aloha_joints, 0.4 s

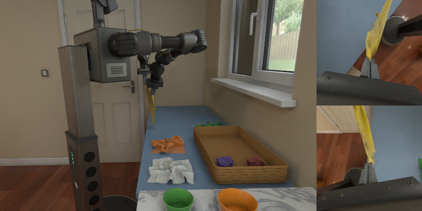R joints 95 24 -115 136 -40 -34 120, 394 -34 1081, 24 52 -82, 92 -40 1, 1. L joints 104 30 -106 112 -71 11 67, 485 175 1129, -2 -11 -99, -96 26 0, 2. Torso joints 895. Base. Camera -448 -1094 1299, 63 75 -22, 76 -65 -2
[1.823, 0.518, -1.847, 1.950, -1.247, 0.188, 1.169, 0.02, 1.661, 0.413, -1.999, 2.367, -0.703, -0.597, 2.091, 0.01, 0.895, 0.000, 0.000, 0.000]

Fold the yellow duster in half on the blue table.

[1.878, 0.615, -1.968, 2.110, -1.195, 0.134, 1.180, 0.00, 1.804, 0.244, -1.983, 2.370, -0.807, -0.433, 2.291, 0.00, 0.895, 0.000, 0.000, 0.000]
